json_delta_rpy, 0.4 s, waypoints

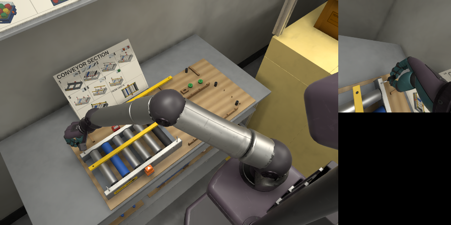R 629 442 175, 4 4 -100, 70 71 6, 6, tips 15 36 124, 23 58 125, 6 57 126, -10 43 56, -22 42 51. Base. Camera 8 420 1130, 44 -33 -83, -61 -79 -1

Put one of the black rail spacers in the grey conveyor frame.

{"arm": {"position": {"x": -0.3, "y": 0.5, "z": -14.8}, "rotation": {"roll": -1.0, "pitch": -1.8, "yaw": 0.0}, "grip": 0.00, "thumb": {"thumb_x": 1.0, "thumb_y": 13.4, "thumb_z": -4.5}, "index": {"index_x": -1.4, "index_y": -7.0, "index_z": -2.6}, "middle": {"middle_x": 0.0, "middle_y": -5.8, "middle_z": -3.2}, "ring": {"ring_x": -0.2, "ring_y": 0.3, "ring_z": -0.1}, "little": {"little_x": 0.4, "little_y": 0.0, "little_z": 0.0}}, "base": {"forward": -0.1, "left": 0.2, "turn_left": 0.0}}
